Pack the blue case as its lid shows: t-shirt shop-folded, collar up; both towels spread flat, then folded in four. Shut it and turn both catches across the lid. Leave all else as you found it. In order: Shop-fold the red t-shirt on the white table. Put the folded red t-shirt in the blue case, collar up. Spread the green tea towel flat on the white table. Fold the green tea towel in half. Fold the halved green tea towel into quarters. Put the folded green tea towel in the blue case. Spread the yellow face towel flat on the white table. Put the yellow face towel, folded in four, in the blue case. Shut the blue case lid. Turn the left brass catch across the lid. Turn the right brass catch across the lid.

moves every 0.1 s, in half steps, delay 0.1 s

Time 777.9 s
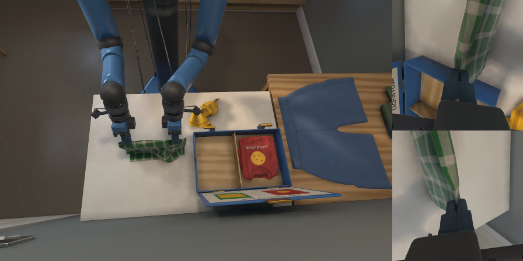C572 R444699302503588452505452412002e423674401 L492699304503588453495547588002e519672401

R498532534497500499500 L498532534
R498534534 L496534535498500501500
R498532534498500501500 L498532534497500499500
R498532534498500501500 L498532534497500499500
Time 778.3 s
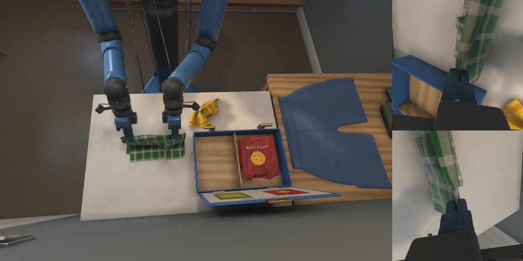C572 R444706309503587451505451413002e420674411 L491706312503587451495549587002e522674409

R498534534 L498534534498500501500
R498534534497500499500 L498534534498500501500
R498534534 L498532534498500501500
R498532534496500501500 L498532534496500499500
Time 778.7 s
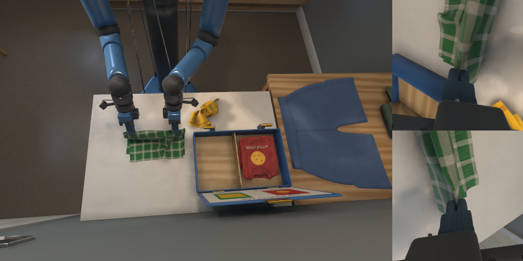C572 R443714316503586450505449414002e417674420 L491713319503587450495550586002e526674417

R498530534496500501500 L498530534
R497528532496500499500 L497528532496500499500
R497528530496500499500 L497528530496500501500
R499526530496500499500 L499528530496500501500
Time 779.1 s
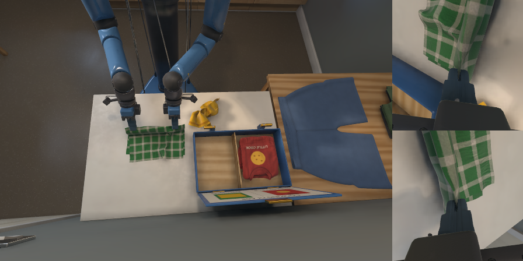C572 R443720324503585447505447415002e414673429 L490720327503585447495553585002e530674424

R498524528496500499500 L498526528496500499500
R498524528496500499500 L498524526496500499500
R500522525496500499500 L500520525496500499500
R498520521496500499500 L499518523
